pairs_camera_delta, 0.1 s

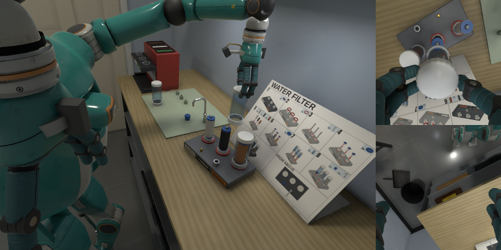R -142 87 255, -4 83 56, 4 -56 83, 126, tips 0 -75 146, 12 74 147, -12 74 147. L 174 -114 682, -5 83 56, -4 -56 83, 43, tips 0 30 145, 12 -31 146, -12 -29 147. Base. Camera 571, 5 -83 -56

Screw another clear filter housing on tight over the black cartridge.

R: position x=+0 y=+0 z=+0 | L: position x=+2 y=+8 z=+6 rotation rx=-0.1 ry=+0.2 rz=-0.5 grip=-15 thumb thumb_x=+0 thumb_y=-24 thumb_z=-8 index index_x=+0 index_y=+20 index_z=-5 middle middle_x=+0 middle_y=+19 middle_z=-5
